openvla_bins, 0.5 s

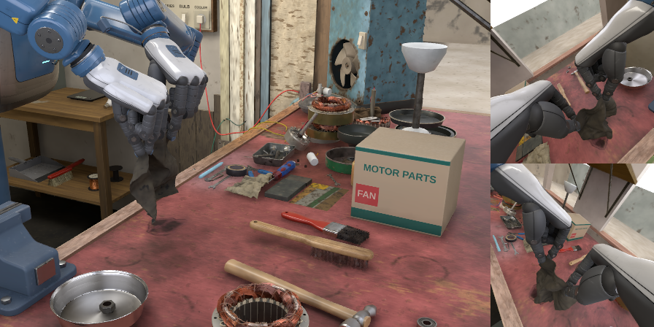R -200 -34 1148, 0 86 51, 100 -3 6, 0, tips 19 58 177, 26 74 179, 9 64 89, -14 61 80, -31 59 72. L -165 -73 1248, -11 97 20, -80 -20 56, 0, tips 23 -61 177, 25 -80 180, 9 -64 89, -15 -61 79, -31 -59 72. Camera 1452, 0 -94 -34

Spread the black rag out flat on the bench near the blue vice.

128 127 128 128 128 128 0 128 128 128 128 128 128 128 128 128 128 128 128 128 128 128 128 128 128 128 128 128 0 128 128 128 128 128 128 128 128 128 128 128 128 128 128 128
